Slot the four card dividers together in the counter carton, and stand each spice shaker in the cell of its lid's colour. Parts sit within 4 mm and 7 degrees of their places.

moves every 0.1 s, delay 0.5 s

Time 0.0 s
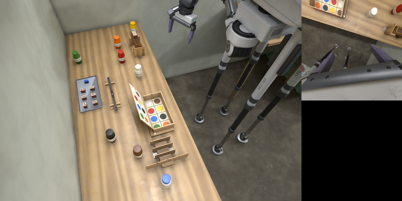C555 R535660459490599493427498568110e600628527

hold
B500500497
B501499488
B503498475
B504497461
B505496450
B506495440
B507494433
B507494427
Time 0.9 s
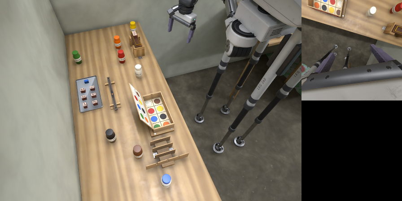C555 R534660462489599493429497570110e601628528

B507494424
B508494423
B508493424
B507494428
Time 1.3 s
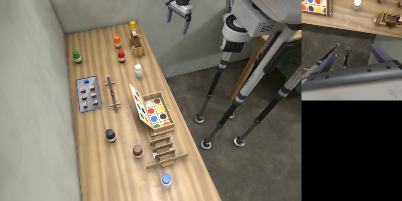C555 R533660482488599494440497580110e607628537

B506494434
B506495442
B505496451
B504497463
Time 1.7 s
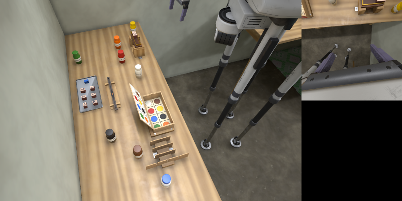C555 R536660512487599497459498591110e620628549

B502498475
B501499488
hold
hold
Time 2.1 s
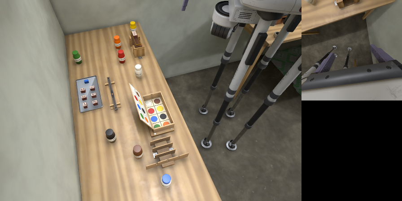C555 R543660536487599499476498597110e634628557

hold
hold
R499498490500500501460
R498496479500500501460
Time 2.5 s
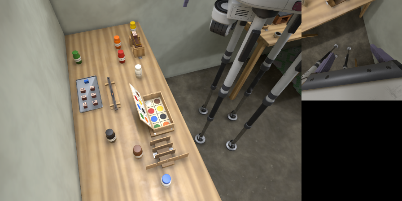C555 R547660544487599500483498598110e640628560

R497493466499499502460
R497492456499499503500e485499508
R496492448499499504460e478499511
R495494444499499504460e469497514
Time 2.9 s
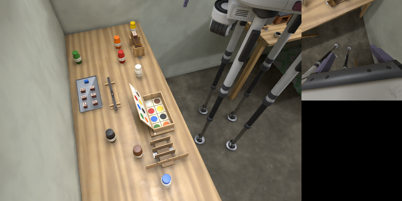C555 R547660544487599500482498598110e640628560

R495495442498499504460e461494514
R495496442498499504463e449496517
R495498442498499504500e438495515
R494500442498499504500e429492510
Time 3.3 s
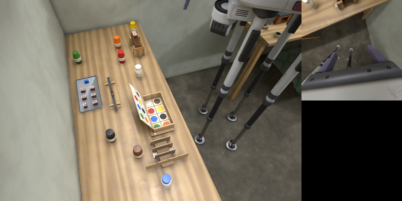C555 R545657528483599500482497598086e637626560

R494502442498498504500e424488501
R495503442498498504500e423485493
R495505442498499504500e421482483
R494506442498499504500e421481473
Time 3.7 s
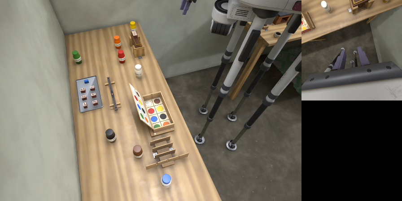C555 R543655504478597498481497598029e621624566

R494508442498499504500e423482464
R495510442498499504500e428484455
R495511443498498504500e432488449
R494512443498498504500e437492443
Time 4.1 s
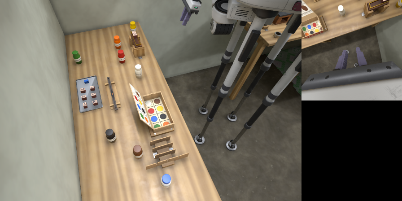C555 R541656480472596496479498598027e591618567

R494514443498499504500e442496438
R494515443498499504500e448501435
R494516444498499504500e452509434
R494518445498499504500e454519432
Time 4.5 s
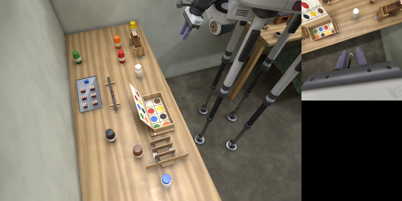C555 R539659456467594494478498598027e560610552

R494520445498499504500e457529431
R494521445498499504500e463536431
R494522445499499504500e473533435
R494522445499498504500e482530439
